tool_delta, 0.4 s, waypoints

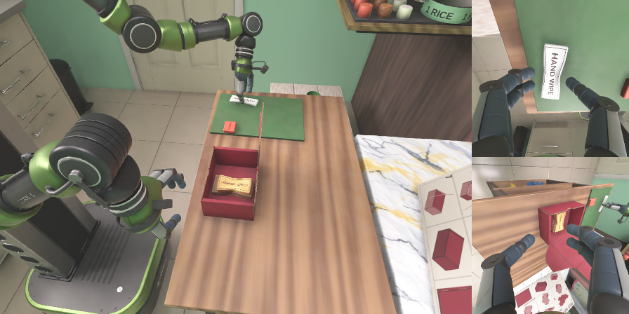R -124 472 298, 24 80 55, -2 -56 83, 49, tips 0 -34 145, 12 33 147, -12 33 146. L 28 621 861, 5 100 5, -30 6 -95, 48, tips 0 33 145, 12 -32 146, -12 -32 146. Base. Camera 663, -1 75 66, 100 1 0

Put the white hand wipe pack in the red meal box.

R500500500500500500499t500500500i500500500m500501500 L499502520495498500501t500500500i500499500m500500500 B500500500
